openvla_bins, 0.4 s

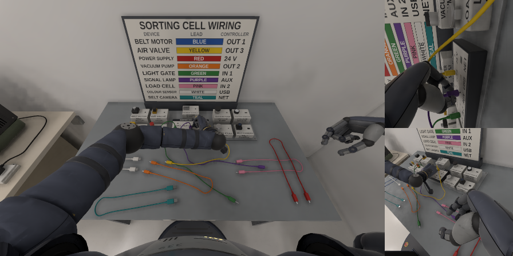R 412 52 398, -64 73 25, -36 -56 75, 16, tips 15 25 124, 15 68 125, 7 43 74, -10 40 66, -22 39 59. L -2 -1 723, -73 12 68, -35 79 -51, 1, tips 13 -35 124, 16 -57 126, 7 -45 63, -10 -43 56, -21 -41 51. Base. Head 0 50. Camera 1418, 0 -64 -77

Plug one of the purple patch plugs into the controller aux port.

128 128 128 128 128 128 42 128 128 128 128 128 128 128 128 128 128 128 128 128 128 128 127 134 132 128 128 128 0 129 118 123 130 138 121 128 128 127 128 128 128 128 128 128 128 128 128 128 128
